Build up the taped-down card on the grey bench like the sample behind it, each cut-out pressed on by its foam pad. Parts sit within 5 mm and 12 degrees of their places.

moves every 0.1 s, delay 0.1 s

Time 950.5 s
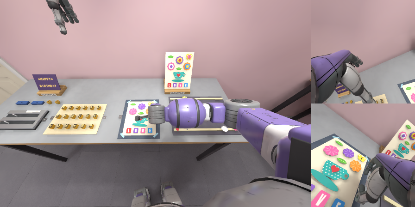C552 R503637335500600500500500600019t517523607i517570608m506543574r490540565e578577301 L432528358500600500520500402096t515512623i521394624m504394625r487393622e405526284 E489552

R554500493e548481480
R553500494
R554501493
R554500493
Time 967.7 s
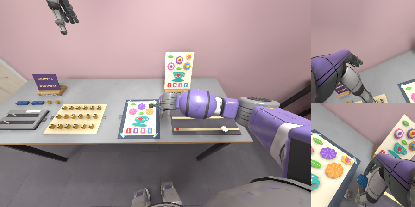C552 R511638352500600500499500600020t517522607i517569608m506543567r490541560e581574301 L432528358500600500520500402096t515512623i521394624m504394625r487393622e405526284 E489552

R464513504
R475513503
R485513501
R492509500
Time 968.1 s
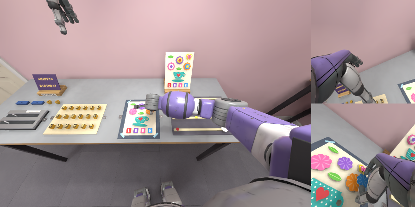C552 R496642353500600500499500600020t517522607i517569608m506543567r490541560e565579304 L432528358500600500520500402096t515512623i521394624m504394625r487393622e405526284 E489552

hold
hold
hold
R501507501
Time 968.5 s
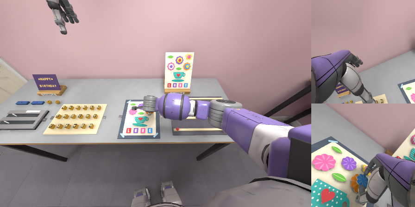C552 R493645353500600500499500600020t517522607i517569608m506543567r490541560e563580304 L432528358500600500520500402096t515512623i521394624m504394625r487393622e405526284 E489552

R502514502
R501513501
R501508500
R500506500
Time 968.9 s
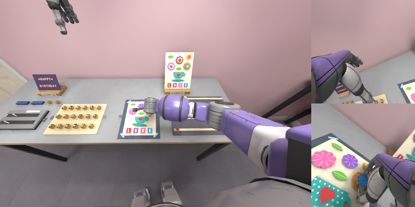C552 R493649354500600500499500600020t517522607i517569608m506543567r490541560e562581303 L432529358500600500520500402096t515512623i521394624m504394625r487393622e405526284 E489552

R500506500
hold
R500504500
hold
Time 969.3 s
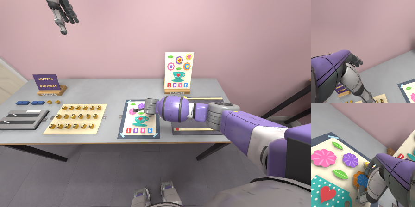C552 R493651354500600500499500600020t516522607i517569607m506543567r490541560e562582303 L432528358500600500520500402096t515512623i521394624m504394625r487393622e404526284 E489552

hold
Rt499501499
Rt500501500i500499500
Rt500499500i500501500
Rt500499500
Rt500497500i500502500
Rt499497500i500503500
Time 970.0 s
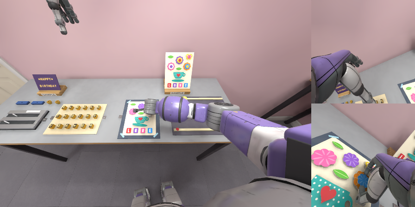C552 R493651354500600500499500600021t516521606i517570607m506543567r490541560e562582302 L432529358500600500520500402096t515512623i521394624m504394625r487393622e405526284 E489552

Rt499495501i499505501
hold
Rt500496501i499504501
hold
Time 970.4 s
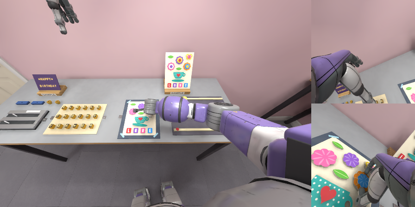C552 R493651354500600500499500600027t515517607i516574608m506543567r490541560e562582302 L432528358500600500520500402096t515512623i521394624m504394625r487393622e405526284 E489552

Rt500497500
Ri500501500
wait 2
R501495499t500496501i499503499m500500503r500499503
R501488500t501495502i500502500m500500505r500499504e505493504
R504481503t501500500m500500505r500499505
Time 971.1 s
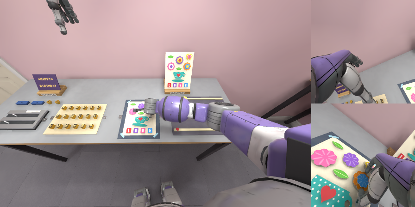C552 R493651354500600500499500600031t515514607i516577607m506543568r490541561e562582302 L432529358500600500520500402096t515512623i521394624m504394625r487393622e405526284 E489552

R509480504t500503499m500500504
R518482507
R526483511t500502499r500500501
R535485515
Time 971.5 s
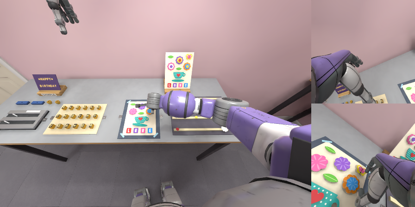C552 R499642356500600500499500600030t516515607i516578608m506543574r490540565e567578304 L432529358500600500520500402096t515512623i521394624m504394625r487393622e405526284 E489552

R542488518e533484499
R546492520e533483497
R545495519e530485495
R546498519e527487493
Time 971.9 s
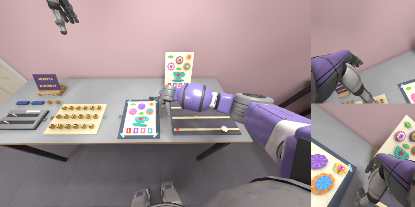C552 R516637364500600500499500600030t516516607i516578608m506543574r490540566e580572304 L432528358500600500520500402096t515512623i521394624m504394625r487393622e404526284 E489552

R546500519e525488493
R545501519e521489493
R546503520e519490493
R545504519e515491494
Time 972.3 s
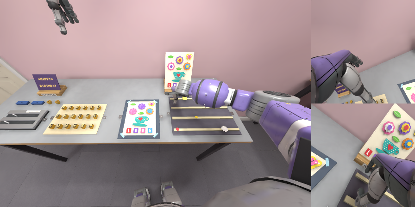C552 R535637372500600500499500600030t516516607i516578608m506543574r490540566e590567301 L432528358500600500520500402096t515512623i521394624m504394625r487393622e405526284 E489552

R545507519
R539509516
R531512513
R521512509
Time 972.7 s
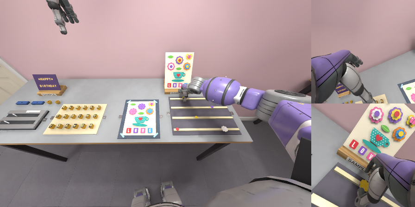C552 R553641379500600500499500600030t516516607i516578608m506543574r490540566e595564299 L432528358500600500520500402096t515512623i521394624m504394625r487393622e404526284 E489552

R513512506
R506508502
hold
hold
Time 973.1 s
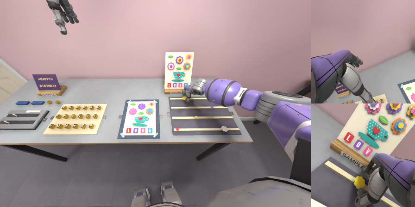C552 R558644381500600500499500600030t516516607i516578608m506543574r490540566e595565298 L432529358500600500520500402096t515512623i521394624m504394625r487393622e405526284 E489552

R500500500
R500502500
R499507500
R499513500
R499513500
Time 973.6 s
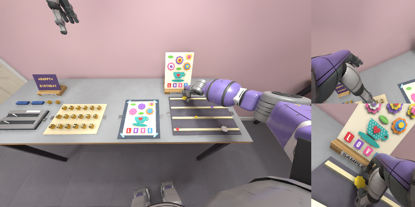C552 R558645381500600500499500600030t516516607i516578608m506543574r490540566e594566299 L432528358500600500520500402096t515512623i521394624m504394625r487393622e405526284 E489552

R500509500
hold
R500501500
hold
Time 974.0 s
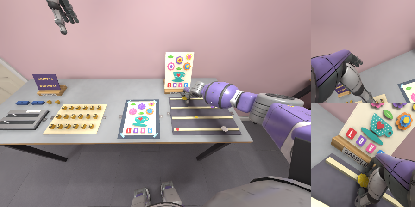C552 R557649381500600500499500600030t516516607i516578608m506543574r490540566e592568299 L432528358500600500520500402096t515512623i521394624m504394625r487393622e405526284 E489552

hold
Rt500502500i500497500
Rt501508499i501492500
Rt501512499i501488500
Rt501511500i501489500
Rt501505501i500499500
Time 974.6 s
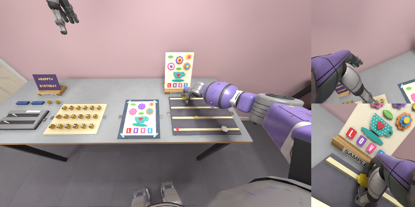C552 R557649381500600500499500600020t517522606i517571608m506543574r490540566e592568299 L432528358500600500520500402096t515512623i521394624m504394625r487393622e405526284 E489552

R500501500t500498499i501498498m500500499r500500499
R500501500t500499498m500500497r500500497
R500498501t500500498i501495498
R499492500t500502499m500500497r500500497
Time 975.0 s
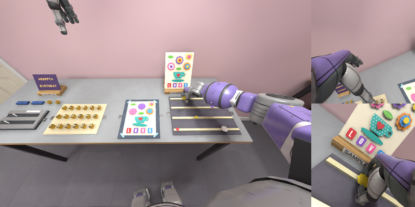C552 R557649381500600500499500600020t517522606i517570607m506543573r490540565e592568299 L432529358500600500520500402096t515512623i521394624m504394625r487393622e405526284 E489552

R495486499i500496500m500500497r500500497
R490483497m500500497
R482483496m500500497r500501498
R473484494r500501498e498495505
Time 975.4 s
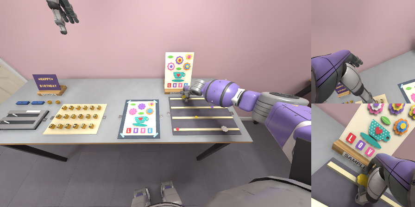C552 R555644381500600500499500600019t517522606i517570608m506543569r490540561e594566299 L432528358500600500520500402096t515512623i521394624m504394625r487393622e405526284 E489552

R462486492e491498508
R454488491e486503509
R452492490e481506509
R450496489e477508510
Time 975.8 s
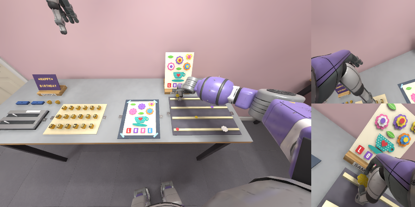C552 R541638378500600500499500600019t517522606i517570608m506543567r490541559e591566301 L432528358500600500520500402096t515512623i521394624m504394625r487393622e405526284 E489552

R452496490
R451500489
R452500489
R452501489
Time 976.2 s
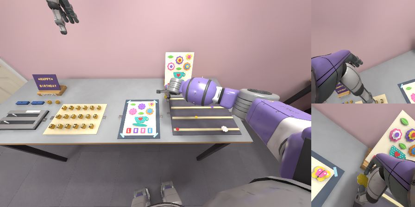C552 R520637373500600500499500600019t517522606i517570608m506543567r490541559e580570305 L432528358500600500520500402096t515512623i521394624m504394625r487393622e405526284 E489552

R451501490e465507508
R452503490e463505507
R451505489e460506504
R452508489e459508501
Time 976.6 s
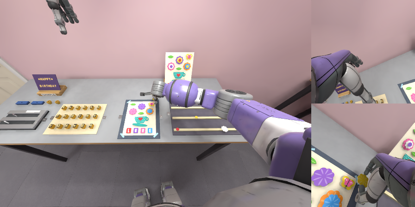C552 R500637369500600500499500600019t517522606i517570608m506543567r490541559e565573308 L432528358500600500520500402096t515512623i521394624m504394625r487393622e405526284 E489552

R459511491e463507499
R466513492
R477513495
R485514496
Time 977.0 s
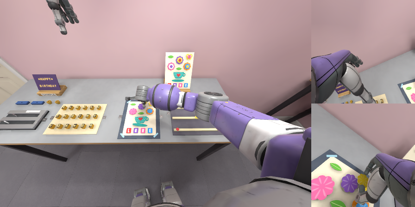C552 R482641365500600500499500600019t517522606i517570608m506543567r490541559e549576308 L432528358500600500520500402096t515512623i521394624m504394625r487393622e405526284 E489552

R494509499t499501500i501495498m500501499r500501500
R498503500
hold
hold
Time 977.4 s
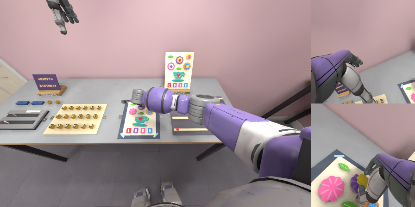C552 R478645364500600500499500600020t517522607i517570608m506544566r490542559e544577307 L432528358500600500520500402096t515512623i521394624m504394625r487393622e405526284 E489552

R501506500500499501500
R501513501
R501513500500499500500
R499509500
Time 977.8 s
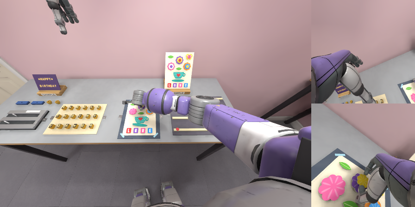C552 R478648364499600500498500600020t516522607i517569608m506544566r490542559e544578306 L432528358500600500520500402096t515512623i521394624m504394625r487393622e405526284 E489552

R500506500
R500505500
R500503500
hold
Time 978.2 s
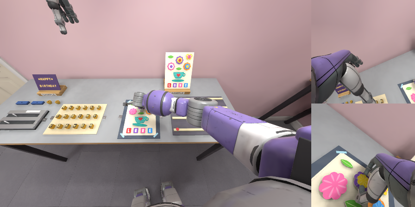C552 R478650364500600500498500600020t516522607i517569608m506544566r490542559e543579305 L432528358500600500520500402096t515512623i521394624m504394625r487393622e405526284 E489552

hold
Rt500501499i501498499
Rt501500500i500500501
Rt500499500i500501500
Rt500498500i500502500
Rt499497500i499503500
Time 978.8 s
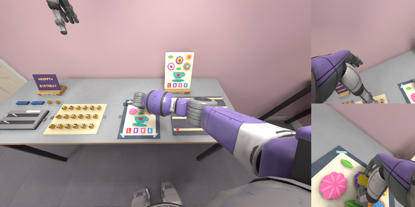C552 R478651364499600500498500600021t516522606i517570608m506544566r490542559e543579305 L432528358500600500520500402096t515512623i521394624m504394625r487393622e405526284 E489552

Rt499496501i499504501
Rt499495500i499505500m500499503r500499503
Rt500498500i499506500m500499505r500499505
Ri499505500m500500506r500499505
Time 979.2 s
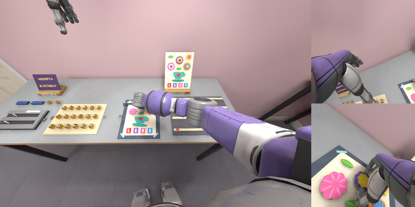C552 R478651364500600500498500600027t515517607i516574608m506544568r490541561e543579305 L432528358500600500520500402096t515512623i521394624m504394625r487393622e405526284 E489552

Rm500500505r500499504
Rt501501500
Rm500500502
Rt500504499i500497499m499500500
Rt500506499i501494499m500500497r500500497
